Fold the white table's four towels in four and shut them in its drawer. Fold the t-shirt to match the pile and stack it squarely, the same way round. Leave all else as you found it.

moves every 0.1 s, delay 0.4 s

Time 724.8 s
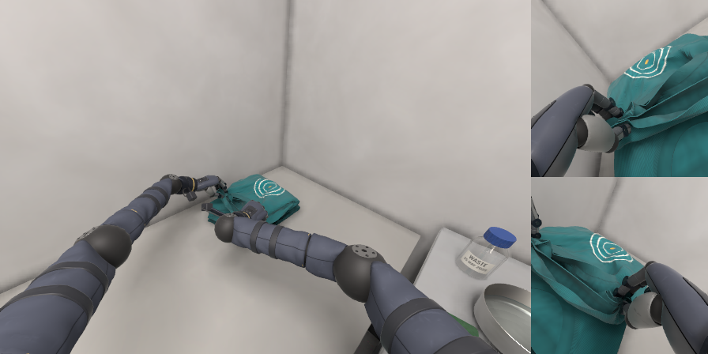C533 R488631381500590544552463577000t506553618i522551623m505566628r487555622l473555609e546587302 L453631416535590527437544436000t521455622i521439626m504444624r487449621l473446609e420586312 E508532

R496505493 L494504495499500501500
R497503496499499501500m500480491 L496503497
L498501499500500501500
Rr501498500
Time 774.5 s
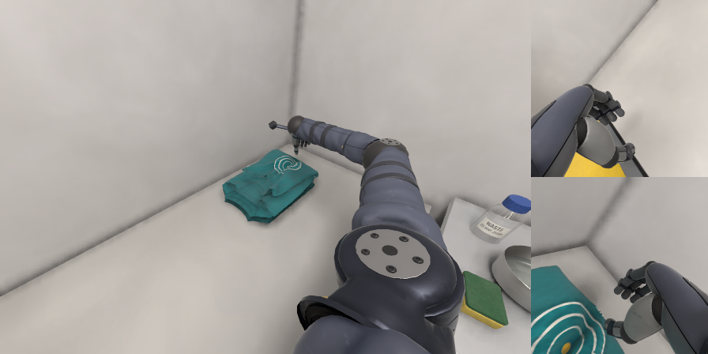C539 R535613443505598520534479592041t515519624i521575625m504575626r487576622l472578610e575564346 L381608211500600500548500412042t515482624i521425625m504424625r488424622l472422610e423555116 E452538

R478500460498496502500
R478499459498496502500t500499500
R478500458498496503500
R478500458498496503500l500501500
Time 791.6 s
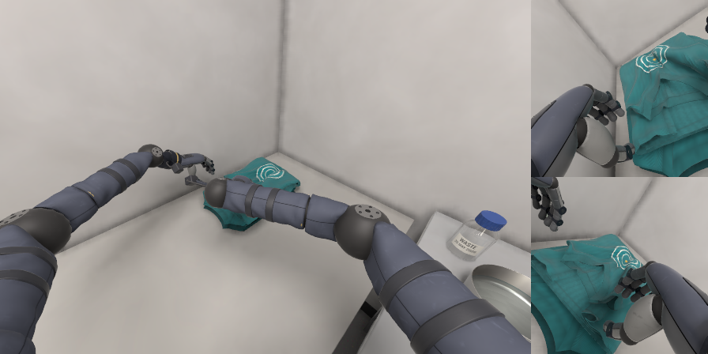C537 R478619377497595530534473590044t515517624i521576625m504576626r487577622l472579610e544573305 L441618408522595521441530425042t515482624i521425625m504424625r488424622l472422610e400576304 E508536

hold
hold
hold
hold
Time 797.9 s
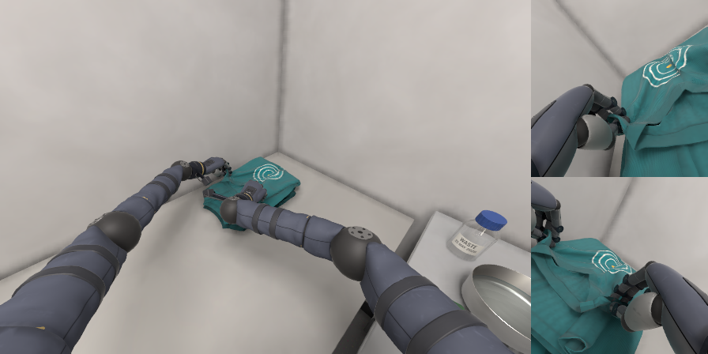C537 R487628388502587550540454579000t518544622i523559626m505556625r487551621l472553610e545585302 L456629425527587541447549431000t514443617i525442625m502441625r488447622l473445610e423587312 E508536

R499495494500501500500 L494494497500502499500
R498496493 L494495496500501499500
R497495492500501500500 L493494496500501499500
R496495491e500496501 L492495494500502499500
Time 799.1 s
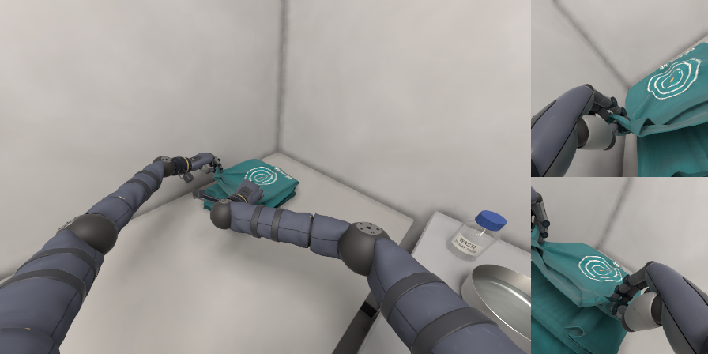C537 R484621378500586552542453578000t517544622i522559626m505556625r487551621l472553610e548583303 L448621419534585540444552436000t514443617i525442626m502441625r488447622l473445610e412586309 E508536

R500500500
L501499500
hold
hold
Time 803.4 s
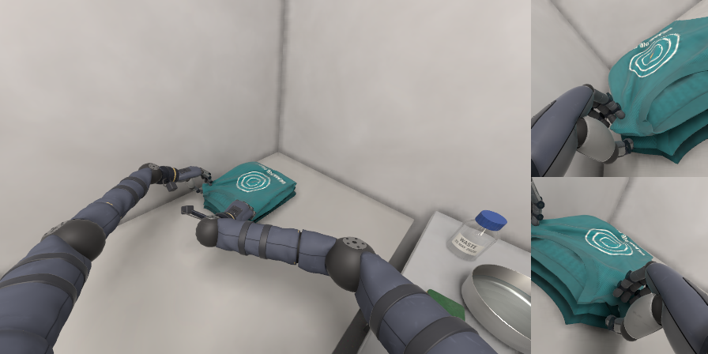C537 R476634365497593537546468583030t515525625i521569625m504569625r487570621l472572609e543590300 L435634409527593523435536432031t515476625i520429625m504430625r488430622l473428609e408586306 E508536

R499499497498500502500t501497500i500503500m500502500r500503500l500503500 L498499498498500502500t500502500i500499500m500498500r500498500l500498500
R498496495498498502500t500494500i500506500m500505500r500506500l501506500 L497496496498500502500t500506500i500495500m500495500r500495500l500494500
R497492493498496501500t500497500i500502500m500503500r500503500l500503500 L495492494t500503500i500498500m500498500r500498500l500498500
R497490492499496500500t500494500i500506500m500506500r501506500l500506500 L494490494499499501500t500506500i500494500m500494500r500494500l500494500e487492494
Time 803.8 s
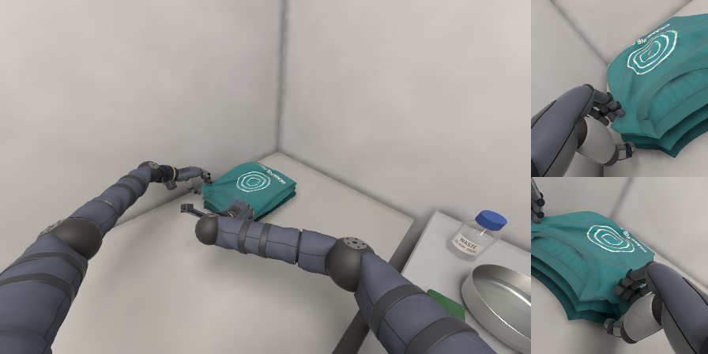C537 R476634364495594534546472584040t514520625i521574625m504575626r487574622l472576609e543590300 L434634408524595521435532431040t515481625i521425626m504425626r488425622l473423609e407585305 E508536

R498490492499496500500t500497500i500502500m500503500r501503500l500503500 L494490493499498501500t500502500i500498500m500498500r500498500l500498500
R499486494497494500500t500496500i500504500m500504500r500504500l500503500 L495486492498498501500t500504500i500496500m500496500r500496500l500496500
R501482496496493500500t500497500i500503500l500502500 L496483490498497502500t501503500r500497500
R501480496495493500500r500502500e510484507 L497480490498497502500
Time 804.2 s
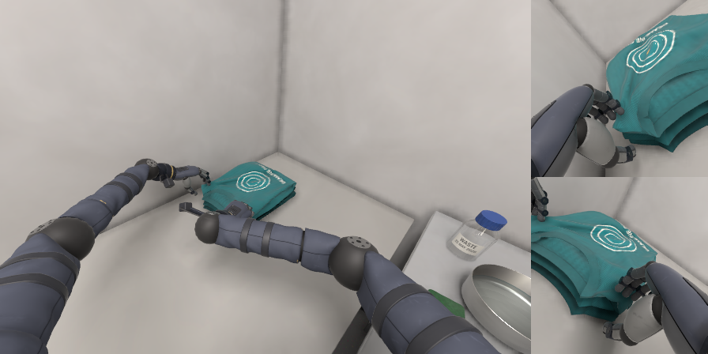C537 R474632362492595531543475587050t515515625i521579625m504579626r487580622l472582609e544590300 L432632406522596518434528430049t515485625i521421626m504421626r488421622l473418609e404584304 E508536

R502480496495493499500t500498500m500502500r500502500l500502500e510479508 L497479489497497502500t500502500i500498500m501498500r500498500l500499500
R501479497495493499500i500501500e510475508 L497480489497497502500
R501480497495493499500t500499500i500501500e510475507 L497481490497497502500t500502500m500498500r500499500l500499500
R501480497495493499500r500501500e509479505 L496481490497497502500r500499500l500499500
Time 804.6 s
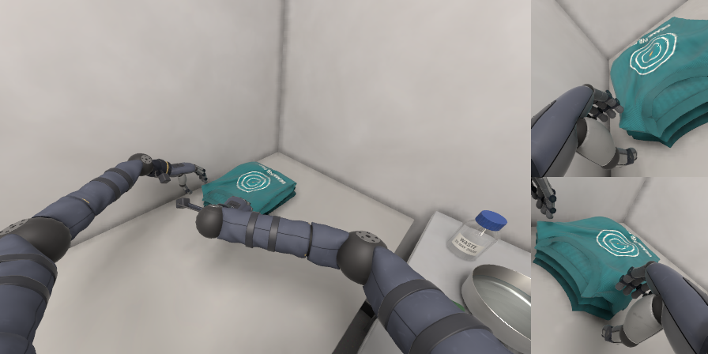C537 R474626359490596526535479591058t515510625i521584625m504584626r487584622l472586609e548588302 L430625402519597517436525427057t515489625i521417626m503417626r488416622l473414609e397580300 E508536

R501482496495494500500e509480504 L496481490498497502500
R501488498496496500500 L498488494499498501500
L500496498
hold
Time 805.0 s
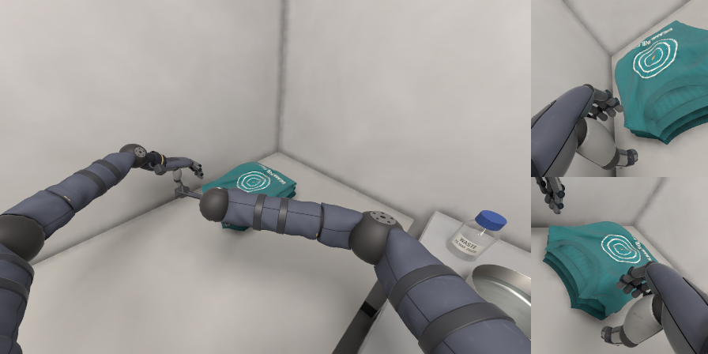C537 R474616357489598517524486596061t515509625i521585625m504585626r487585622l472588609e553576306 L428616397515598513440519423061t515492625i521415626m504415626r488415622l473412609e390573296 E508536

hold
hold
hold
hold
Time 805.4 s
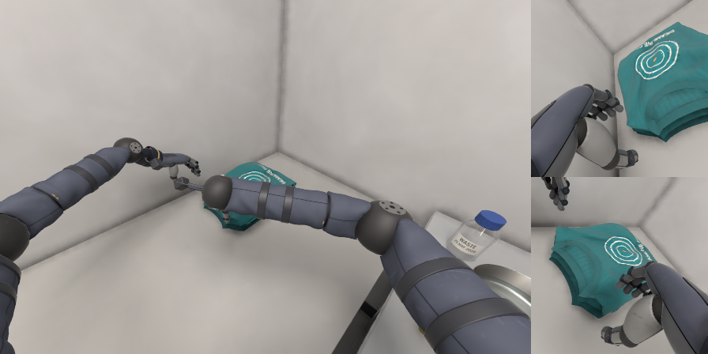C537 R475612356489599513520490597061t515509625i521585625m504585626r487586622l472588609e554572307 L428613395514598512441518421062t515492625i521415626m504414626r488414622l473412609e388571295 E508536

L501500500
hold
hold
hold
L500499499t505498500i500496499m500499500
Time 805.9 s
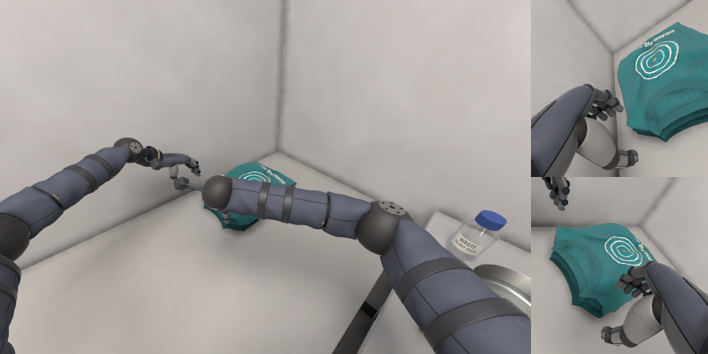C537 R475613356489599513520490597061t515509625i521585625m504585626r487586622l472588609e554572307 L428613395514598512441518421062t515492625i521415626m504414626r488414622l473412609e388571295 E508536

Lt529483499i501485498m500489501r500495500l500499500
Lt551458487i503464489m500467498r499483500l497494498
Lt550436469i504453478m500446486r497464493l493484493
Lt522427455i504459475m501450481r496451480l489472482
Lt492441460m501469483r496459476l490471478
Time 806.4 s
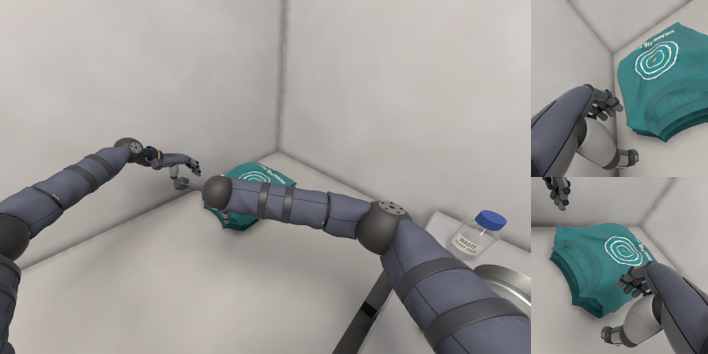C537 R475613356489599513520490597061t515509625i521585625m504585626r487586622l472588609e554572307 L428613395514598512441518421062t523489625i522410625m504412626r488413622l473412609e388571295 E508536

Lt482465476i501490491m501487489l494483485
Lt487486491i501496496m500493492l498493492
Lt493495497l499497497
R502498494501499500500t500497500i500502500m500503500r500502500l500502500 L503501502500499500500t497498500
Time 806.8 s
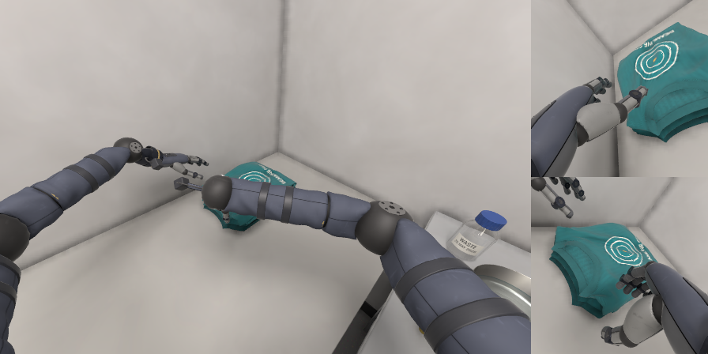C537 R475613356489599513520490597061t515509625i521585625m504585626r487586622l472588609e554572307 L428613395514598512441518421045t574420590i526363603m504357612r484369611l464391599e388571295 E508536

R504495485501498500500 L507503505501498500500
R506493476501496499500t500494500i500506500m500506500r500506500l501503499 L513506508503496499500l499498497
R508490468501494499500l501503499e517493501 L518508512504494498500l500498497
R507489465501493499500t500493500i500507500m500507500r500507500l500506498e519488501 L520510514504493498500
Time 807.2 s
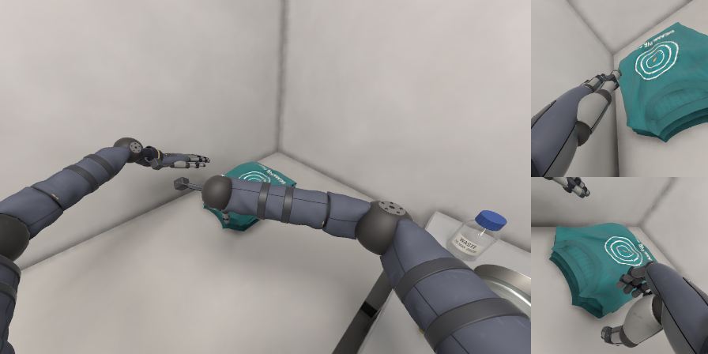C537 R475613356489599513520490597062t515509625i521585625m504585626r487586622l472588609e554572307 L428613395514598512441518421029t557396574i527357597m504347602r483355598l461380589e388571295 E508536

R507490466501493499500e515488501 L521511516505493499500
R505493470501493499500t500494500i500506500m500505500r500505500l499506497 L523511517505493499500
R503495474501494499500m500503500 L525511517505493498500
R503495478500496499500t500496500i500504500m500504500r500504500l500505498 L526511519506492498500
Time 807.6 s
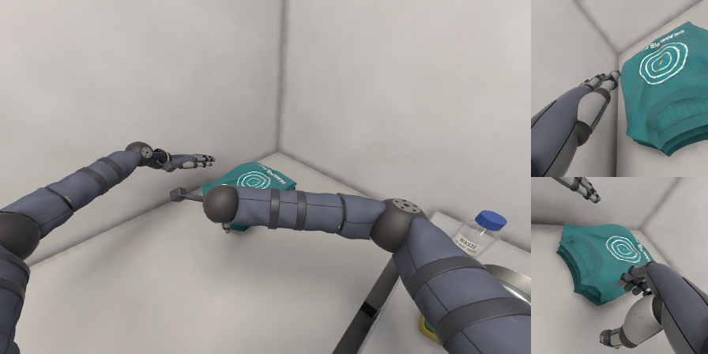C537 R477609345488598514513487598073t515503625i521591625m504591626r487592622l473591609e560571307 L434616400514597517447522418029t556396574i527356597m504347602r483355598l461380588e391572296 E508536

R502496480500497499500 L528512520506492498500e520502514
R501496481501497499500t500497500i500503500m500504500r500504500l500506497 L530511521506492498500e524503515
R501497482501496499500 L531511522507492499500
R501498484501496499500t500497500i500503500m500504500r500504500l499504498 L530513521507492499500
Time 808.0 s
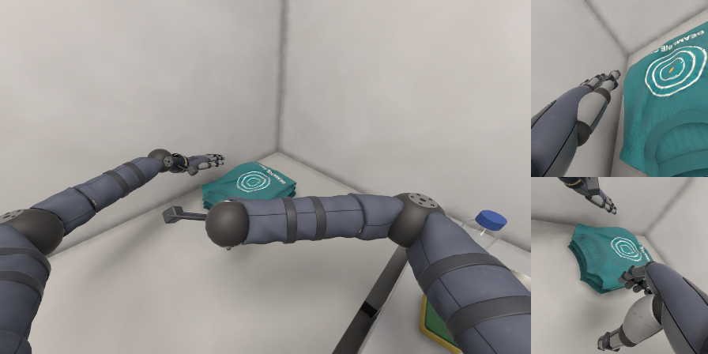C537 R480606332488598515503485599086t515496625i521598625m504597626r487597622l473595607e565568307 L444620408514596525457529415029t556396574i527356597m504347602r483355598l461379588e396575301 E508536

R501498485500497499500 L528515520506492498500
R500498485500497500500t500496499i500503499m500504500r500504500l499504498 L524517519505493498500
R500499484501496500500 L520522516504495499500
R500500487t501497499i500503499m500503499r500503500l500502499 L514523513503497500500
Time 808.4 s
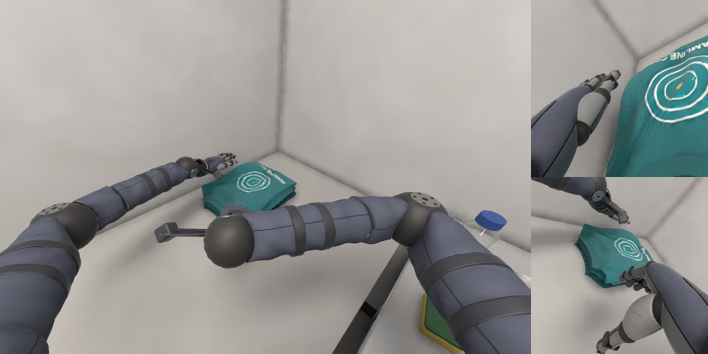C537 R480604324489598516498483599093t515493625i521601625m504601626r487601622l473599605e566567307 L457626418513592536468538413029t556396574i527356597m504347602r483355598l461379588e407577308 E508536

R500500491500498500500 L509519509
R499500494499498500500m500501500 L505516505
Rt500499500 L502515502
L499514501
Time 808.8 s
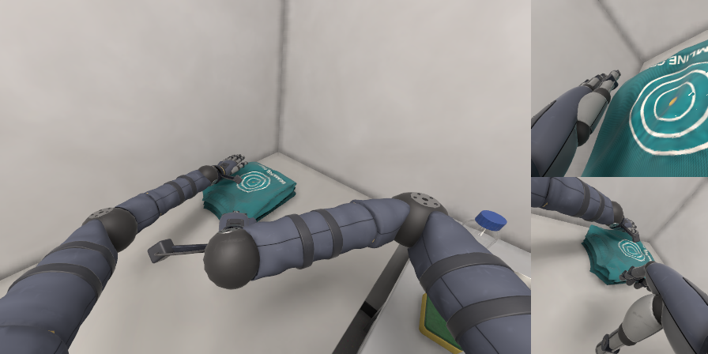C537 R481604317488598517493482598096t515489623i521604625m504605626r487606622l472603603e566567307 L467634426512590543477544413029t556396574i527356597m504347602r483355598l461379588e421585313 E508536

R500500500 L499512501
L500511500
L501511500
L500510500
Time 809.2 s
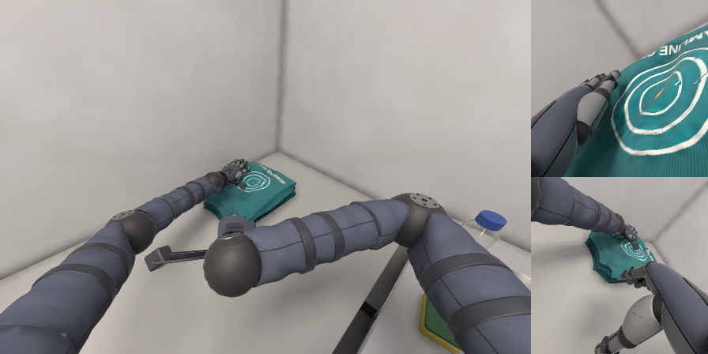C537 R480604316488598516491483598096t515488623i521606624m504606625r487607622l472604602e566568307 L469641428511589544477545414029t556396574i527356597m504347602r483355598l461379588e430588314 E508536

L500508500
L500506500
L500504500
hold
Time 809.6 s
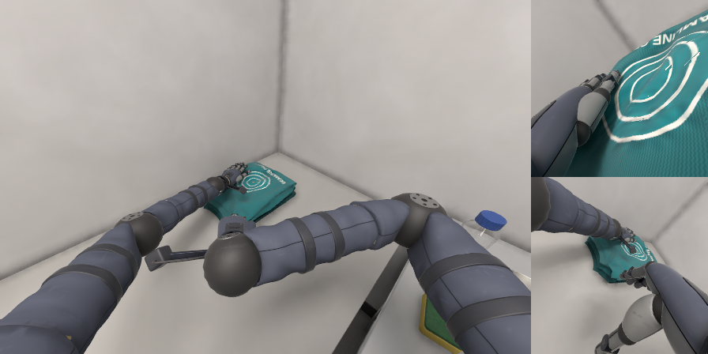C537 R480604316488598516491483598096t515488623i521606624m504606625r487607622l472604602e566568307 L469646428511589544477545414029t556396574i527356597m504347602r483355598l461379588e434590314 E508536

hold
hold
hold
hold
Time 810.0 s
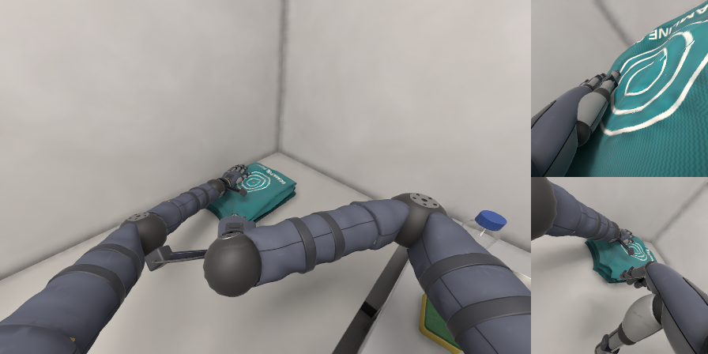C537 R480604316488598516491483598096t515488623i521606624m504606625r487607622l472604602e566568307 L469648428511589544477545414029t556396574i527356597m504347602r483355598l461379588e436590314 E508536

L500501500
hold
Li500501500
L500500500
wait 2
Li499500501
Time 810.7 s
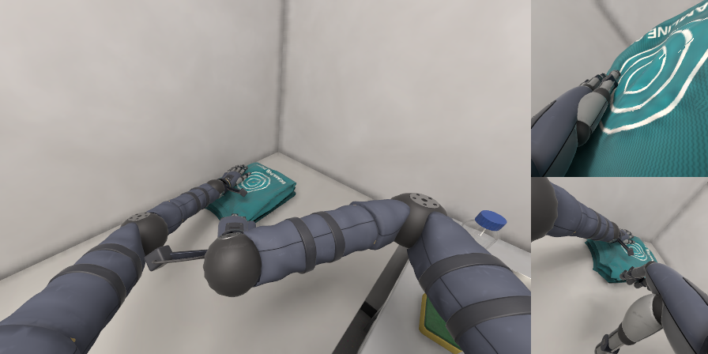C537 R480604316488598516491483598096t515488623i521606624m504606625r487607622l472604602e566568307 L469648428511589544477545414029t556396574i527356597m504347602r483355598l461379588e436590315 E508536

hold
hold
hold
L500502499i501500500
L500505499
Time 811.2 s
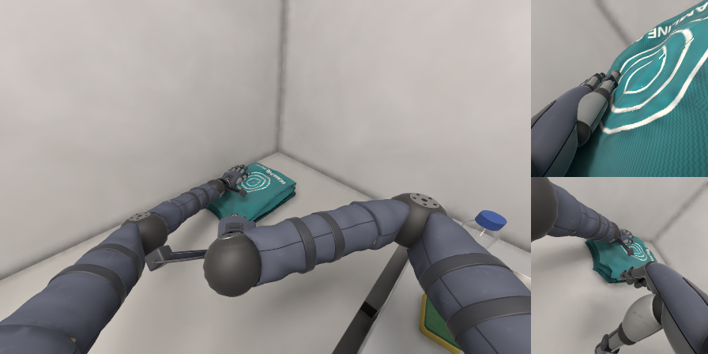C537 R480604316488598516491483598096t515488623i521606624m504606625r487607622l472604602e566568307 L469649428511589544477545414029t556396574i527356596m504347602r483355598l461379588e436590315 E508536

L500507500
L500506500
L500503500i500501501
hold
hold
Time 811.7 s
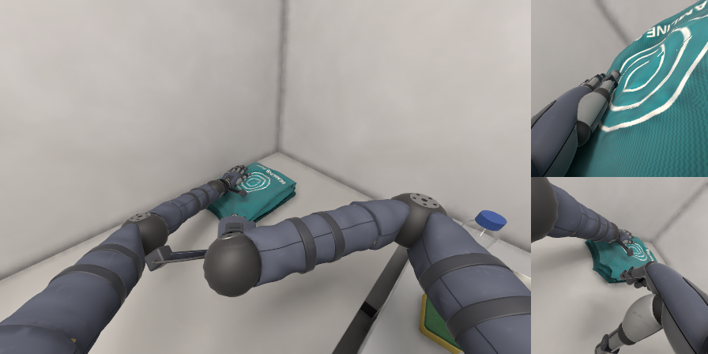C537 R480604316488598516491483598096t515488623i521606624m504606625r487607622l472604602e566568307 L469650428511589544477545414029t556396574i527356596m504347602r483355598l461379588e437591315 E508536

hold
L500493500
L500482500
L499472500i500501501
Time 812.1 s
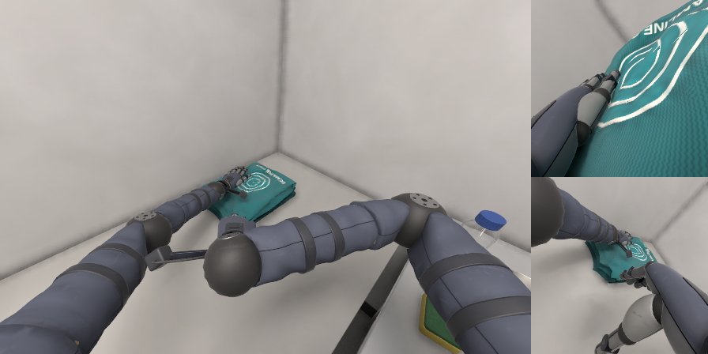C537 R480604316488598516491483598096t515488623i521606624m504606625r487607622l472604602e566568307 L469651428511589544477546414029t556396574i527356596m504347602r483355598l461379588e438590315 E508536

L499467499
L498468497499500500500
L497473494498501500500i500499499
L492476487498501501500
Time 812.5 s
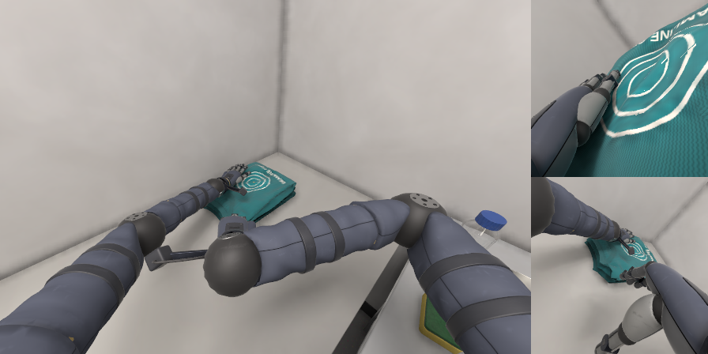C537 R480604316488598516491483598096t515488623i521606624m504606625r487607622l472604602e566568307 L469646428511589544477545414029t556396574i527357597m504347602r483355598l461379588e435590314 E508536

L486478480497501501500e463489491
L482480474497501500500e459488487
L480482469497501500500
L479485467497502501500
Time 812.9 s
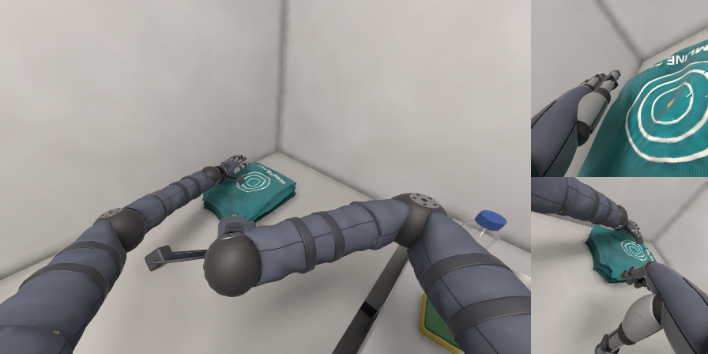C537 R480604316488598516491483598096t515488623i521606624m504606625r487607622l472604602e566568307 L468633426511590542476544413029t556396574i527357597m504347602r483355598l461379588e425586314 E508536

L479487467497502501500
L481489468497501500500
L482491469497501500500
L483492470497501501500
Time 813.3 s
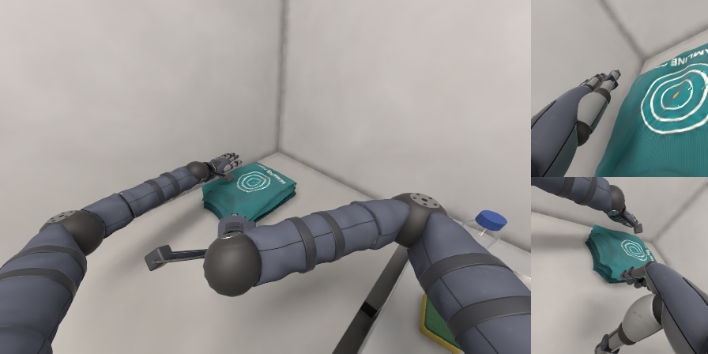C537 R480604316488598516491483598096t515488623i521606624m504606625r487607622l472604602e566568307 L460624414510592539475540412029t556396574i527356597m504347602r483355598l461379588e408582308 E508536

L485492471497501501500
L486493471497501501500
L485493471497501500500e479488479
L485494470497501500500e480485479
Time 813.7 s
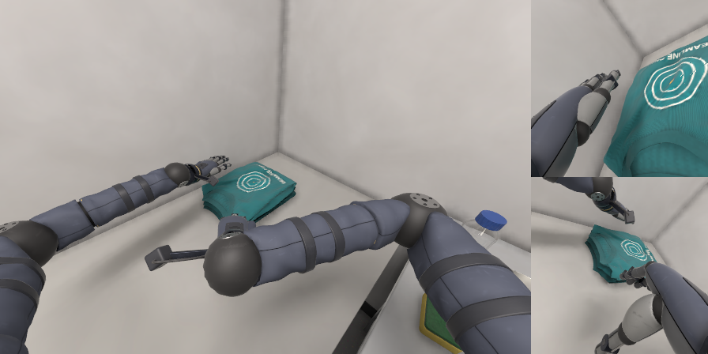C537 R480604316488598516491483598096t515488623i521606624m504606625r487607622l472604602e566568307 L451619400510593536473537411029t556396574i527356597m504347602r483355598l461379588e394579298 E508536

L486493470497501501500e481489477
L487494469497501501500e483490477
L487495468497501501500
L486495468497500501500
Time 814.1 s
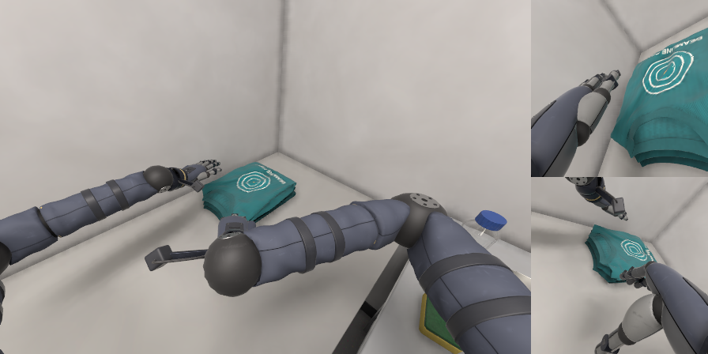C537 R480604316488598516491483598096t515488623i521606624m504606625r487607622l472604602e566568307 L445616387510594532472534410029t556396574i527356597m504347602r483355598l461379588e384575288 E508536

L487495467497500500500
L488496467497501500500
L488497467497501501500
L488498466497501501500
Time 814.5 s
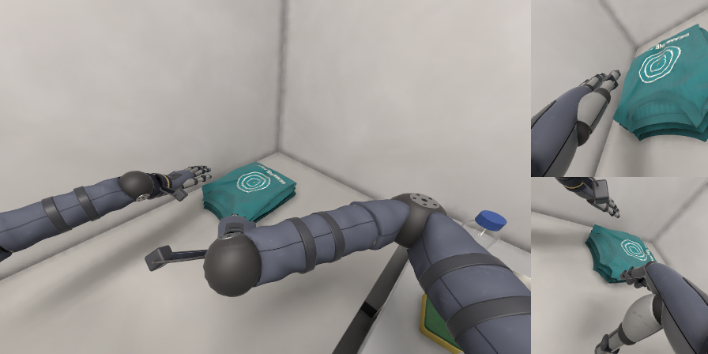C537 R480604316488598516491483598096t515488623i521606624m504606625r487607622l472604602e566568307 L439614373508595529471530409029t556396574i527356597m504347602r483355598l461379588e376570277 E508536

L488498467
L491499473498501500500
L494500481
L497500491
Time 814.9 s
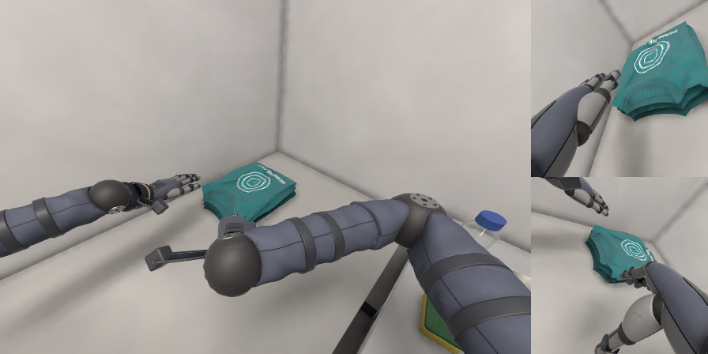C537 R480604316488598516491483598096t515488623i521606624m504606625r487607622l472604602e566568307 L434612358508596525470526408029t556396574i527356597m504347602r483355598l461379588e370565265 E508536

hold
hold
hold
hold
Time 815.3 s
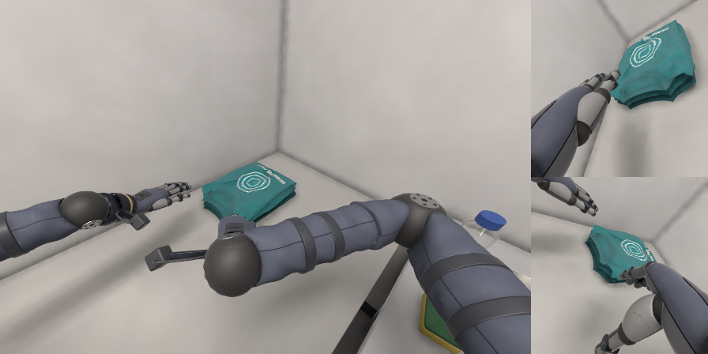C537 R480604316488598516491483598096t515488623i521606624m504606625r487607622l472604602e566568307 L430612347508597523469525408029t556396574i527356597m504347602r483355598l461379588e367561254 E508536

hold
Lt503502501i499502502m500500501
Lt519519512i498510511m500506507r500502502
Lt521548530i496520518m500520516r502511510l501500500
Lt500576544i496528521m500536520r503523518l505507507
Lt457591540i496526517m500537516r504531519l509513512
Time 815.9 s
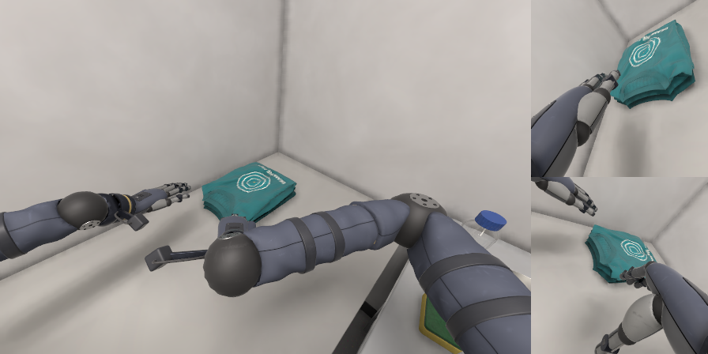C537 R480604316488598516491483598096t515488623i521606624m504606625r487607622l472604602e566568307 L430612347508597523469524408029t556396574i527356597m504347602r483355598l461379588e367560253 E508536

Lt445573522i498518510r503521512l508510509
Lt457544505i499510505m500513503r502516507l505507505
Lt481520497l503504503
Lt489507498
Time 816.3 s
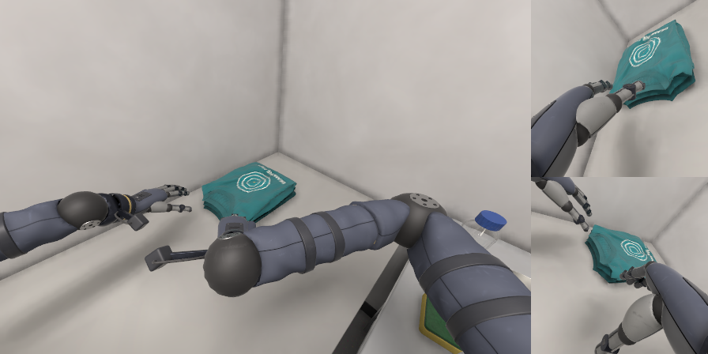C537 R480604316488598516491483598096t515488623i521606624m504606625r487607622l472604602e566568307 L430612347508597523469524408052t576438602i523375614m504366617r484366608l463382591e367560253 E508536

E507503
E527510
E556520
E589532
